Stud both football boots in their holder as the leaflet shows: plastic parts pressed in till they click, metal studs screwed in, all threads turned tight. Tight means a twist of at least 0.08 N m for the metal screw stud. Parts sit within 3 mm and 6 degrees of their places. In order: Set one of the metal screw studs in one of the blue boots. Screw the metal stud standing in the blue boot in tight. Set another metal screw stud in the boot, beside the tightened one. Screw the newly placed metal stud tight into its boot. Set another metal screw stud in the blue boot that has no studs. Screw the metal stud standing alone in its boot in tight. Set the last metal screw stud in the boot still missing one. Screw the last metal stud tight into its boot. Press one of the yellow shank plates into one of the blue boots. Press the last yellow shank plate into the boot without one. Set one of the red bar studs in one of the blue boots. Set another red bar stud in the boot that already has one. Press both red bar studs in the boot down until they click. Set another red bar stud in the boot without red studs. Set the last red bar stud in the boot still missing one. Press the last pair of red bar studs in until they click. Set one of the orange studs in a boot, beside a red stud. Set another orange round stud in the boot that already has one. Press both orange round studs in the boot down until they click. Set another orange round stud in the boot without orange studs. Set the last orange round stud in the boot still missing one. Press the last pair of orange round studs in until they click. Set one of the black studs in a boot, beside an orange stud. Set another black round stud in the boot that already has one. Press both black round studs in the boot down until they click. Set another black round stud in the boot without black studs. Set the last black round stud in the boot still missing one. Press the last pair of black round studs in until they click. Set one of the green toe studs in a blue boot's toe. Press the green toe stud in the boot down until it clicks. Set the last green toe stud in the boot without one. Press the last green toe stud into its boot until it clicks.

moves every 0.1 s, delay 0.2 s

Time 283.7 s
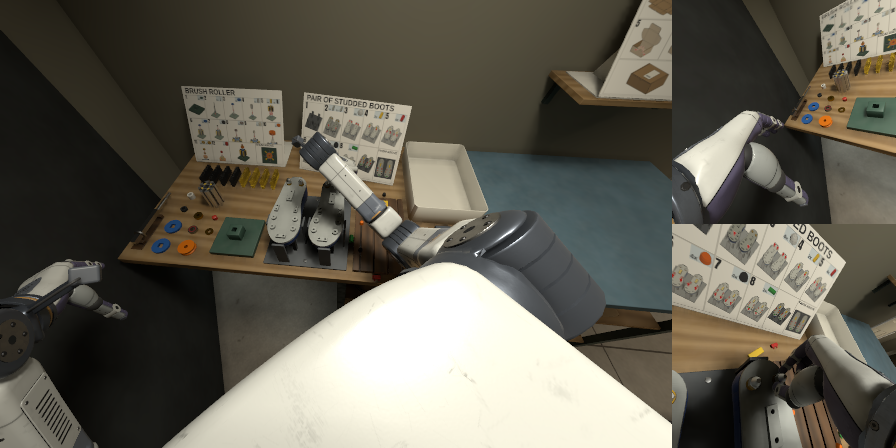C554 R502636388500600500567500574005t515533624i516561626m507544566r490542559l478541554e543620318 L389605286496598520568518429096t515512623i521394624m504394625r487393622l472396602e412626206 E460554

R500499500500479500500e524499500
R501500500500461499500t500498500
R501500500500449500500m500500502r500500502l500500502
R501499500500445500500i499500500r500500504
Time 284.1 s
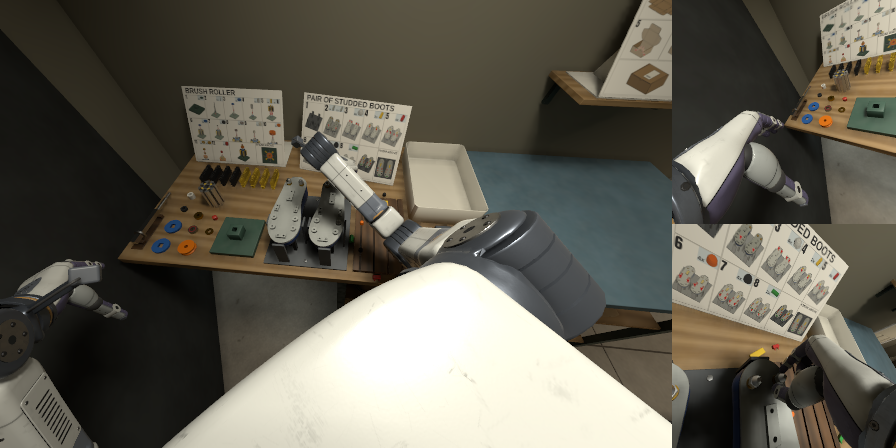C554 R502636389500600500560500580010t515529624i516565626m507544566r490542558l478541553e546620318 L389605286496598520568518429096t515512623i521394624m504394625r487393622l472396602e412626206 E460554

R500499500500444501500m500500502l501499505
R499500500500445501500m500500502r500500503
R499499500499445501500r500500502l501499503
R500499500500445501500m499500502r500500502l500500502
